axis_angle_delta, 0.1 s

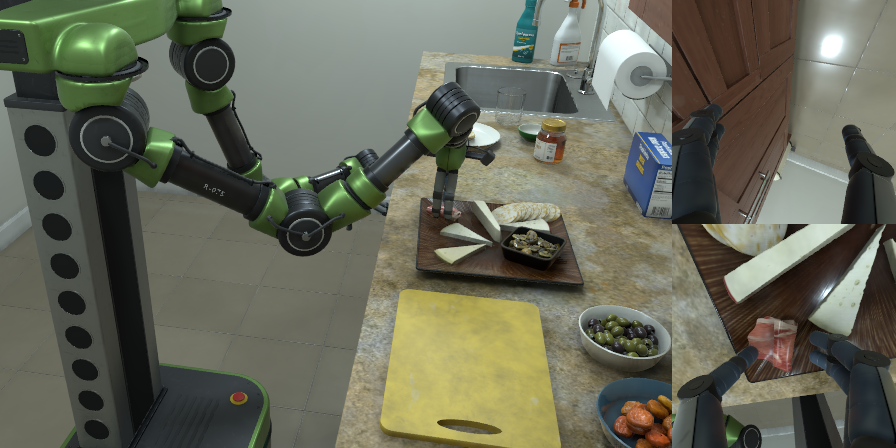R 645 49 951, 0 0 -100, -10 -100 0, 56, tips 0 -37 145, 12 36 147, -12 36 146. L 446 597 594, 33 34 -88, -94 6 -33, 126, tips 0 75 145, 12 -74 147, -12 -74 147. Camera 617 -1197 1565, -14 87 -48, 99 17 2

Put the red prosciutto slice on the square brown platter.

right position: 0.0 0.0 0.2; gripper: 5.6; thumb: 0.0 0.0 0.0; index: 0.0 0.1 0.0; middle: 0.0 0.1 0.0
left rotation: 0.71 -0.70 -0.04 0.1
